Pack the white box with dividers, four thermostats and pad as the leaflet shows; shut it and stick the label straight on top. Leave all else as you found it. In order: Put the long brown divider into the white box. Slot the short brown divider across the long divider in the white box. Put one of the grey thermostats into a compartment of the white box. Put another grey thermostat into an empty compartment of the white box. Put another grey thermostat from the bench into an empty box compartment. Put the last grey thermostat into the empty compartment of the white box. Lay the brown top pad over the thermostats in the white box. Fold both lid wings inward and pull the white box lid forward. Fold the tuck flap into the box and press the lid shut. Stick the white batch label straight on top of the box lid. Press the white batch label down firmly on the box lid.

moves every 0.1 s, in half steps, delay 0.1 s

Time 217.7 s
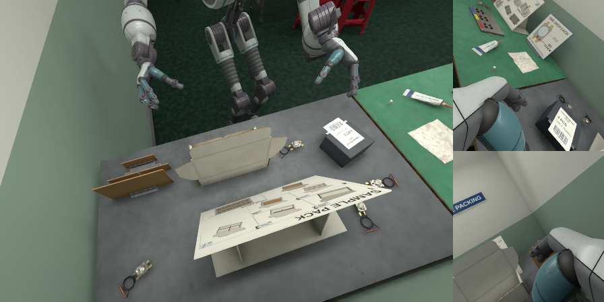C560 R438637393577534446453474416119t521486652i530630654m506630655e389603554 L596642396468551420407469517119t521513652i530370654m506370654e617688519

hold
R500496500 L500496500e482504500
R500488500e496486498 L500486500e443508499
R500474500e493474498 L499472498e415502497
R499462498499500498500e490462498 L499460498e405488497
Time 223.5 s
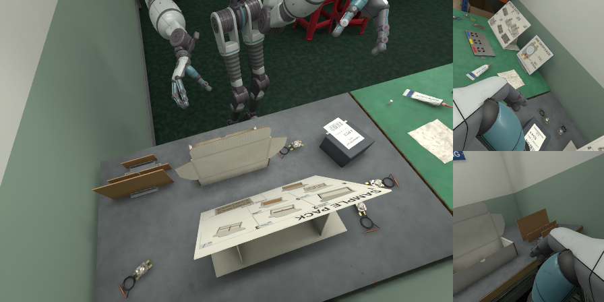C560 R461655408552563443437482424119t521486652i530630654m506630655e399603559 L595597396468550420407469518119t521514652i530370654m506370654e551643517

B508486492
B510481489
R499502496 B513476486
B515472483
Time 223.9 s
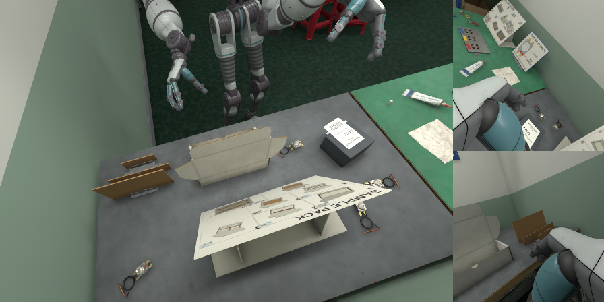C560 R454655403550563441435482426119t521486652i530630654m506630655e395603556 L588597387466550421407469521119t521514652i530370654m506370654e547643510

B517468481
B518465480
B520463479
B521461477
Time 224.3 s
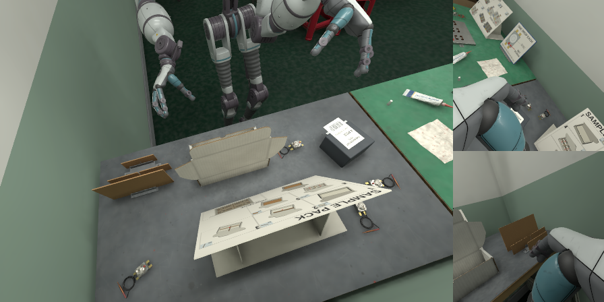C560 R439656394547563438431483429119t521486652i530630654m506630655e389603550 L571597371461551423408469526119t521514652i530370654m506370654e538643495

B522459476
B522459476
B521459477
B521460477
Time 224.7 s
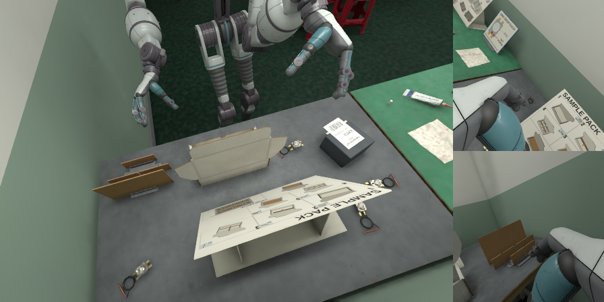C560 R420656383543563436427483434119t521486652i530630654m506630655e381603542 L551597351456551426410469532119t521514652i530370654m506370654e526643478

B520462478
B519465479
B517468481
B515471483
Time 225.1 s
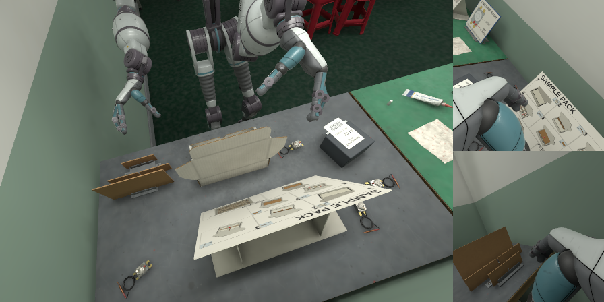C560 R403656375539563433423483438119t521486652i530630654m506630655e373603537 L532597336452551428412469537119t521514652i530370654m506370654e514643464

B513475486
B511480488
B509485491
B506490494
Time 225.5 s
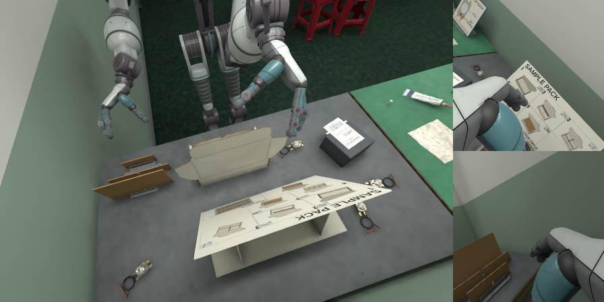C560 R392656371537563432421483441119t521486652i530630654m506630655e368603533 L519597327450551430414469540119t521514652i530370654m506370654e507643456

B503495497
hold
hold
hold
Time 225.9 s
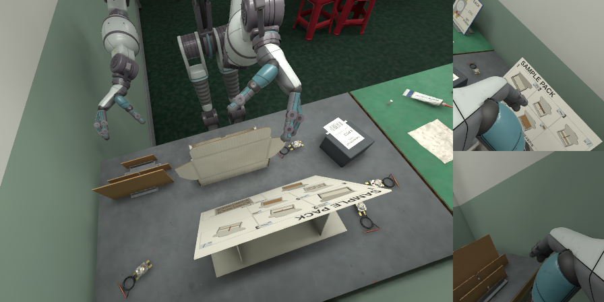C560 R391656371536563431421483442119t521486652i530630654m506630655e368603533 L518597326449551430414469540119t521514652i530370654m506370654e506643454

hold
hold
hold
hold
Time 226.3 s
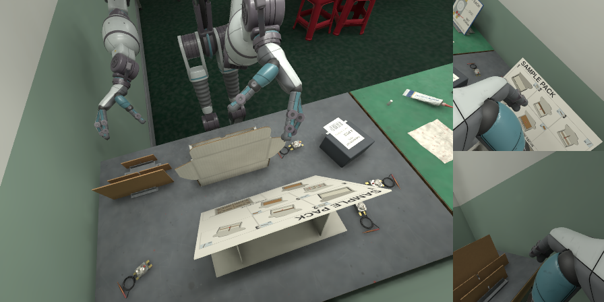C560 R391656371536563431421483442119t521486652i530630654m506630655e368603533 L518597326449551430414469540119t521514652i530370654m506370654e506643454

hold
L490496504499502496500t500498501i500502501m500503500e528506502
L475490508498506491500t500494501i500506501m500506500e558510503
L451484516498510486500t500491501i500509501m500509500e589512502
L430480523496514480500t500490501i500510500m500511500e605508496
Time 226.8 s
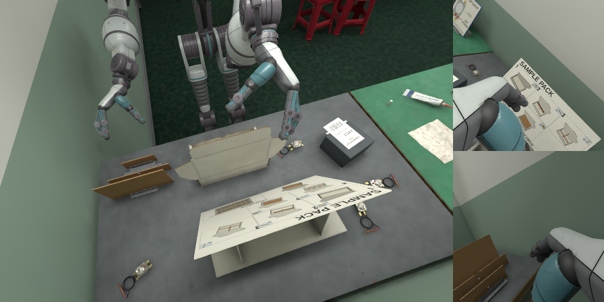C560 R391656371536563431421483442119t521486652i530630654m506630655e368603533 L515596327450552431414473543115t522509653i530375655m506374654e515645455

L409486529496518474500t500490500i500510500m500511500e623500489
L394494533495522473500t500489500i500510500m500511500e632492476
L388506533495524473500t500489500i500510500m500511500e634480466
L389528530495526476500t500489500i500511500m500511500e628472461
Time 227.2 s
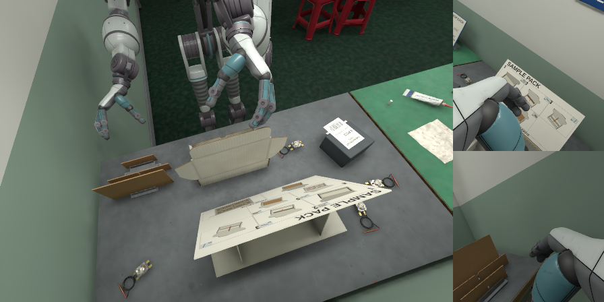C560 R391655371536563431421483442119t521486652i530630654m506630655e368603533 L496593333452558435416490553088t522496653i530388655m506387654e540644451

L398546525494524481500t500489500i500511500m500511500e597474472
L402564521497524484500t500490500i500511500m500511500e551490498
L409578518498524489500t500490500i500511500m500512500e517504520
L413582512498526491500t500491500i500511500m500512500e506508529
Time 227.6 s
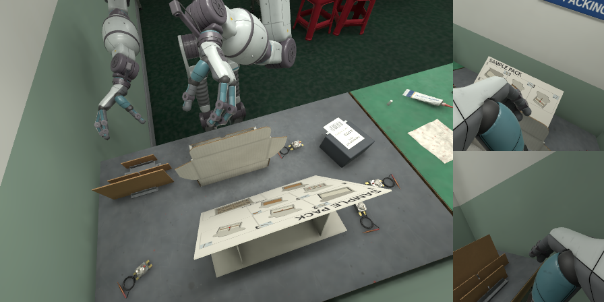C560 R391656371536563431421483442119t521486652i530630654m506630655e368603533 L476603338451563440424503565062t522484653i530401655m506401655e552641449

L422594507499524493500t500491500i500511500m500512500e509508529
L426594503499524493500t500491500i500512500m500511500e508504522
L428596499500524494500t500490500i500512500m500511500e509502513
L425598496500526494500t500490500i500506500m500505500e505500503
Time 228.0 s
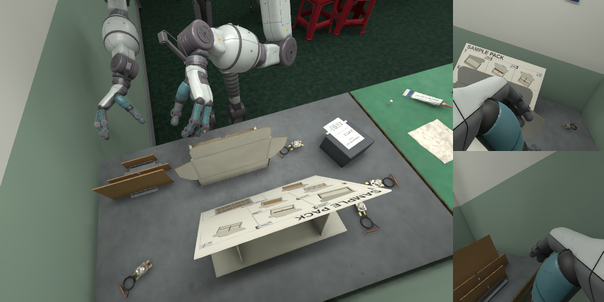C560 R391655371536563431421483442119t521486652i530630654m506630655e368603533 L460621340446566448436508576037t522473653i530415655m506416655e553642453

L424596492502528493500t500489500i500505500m500505500e503498492
L423590490502530490500t500497499i500504499m500502499e500494482
L430578489502528490500t501487496i500513497m500507498e498492473
L437568491502526493500t499499500i500501500m500502500e497490469
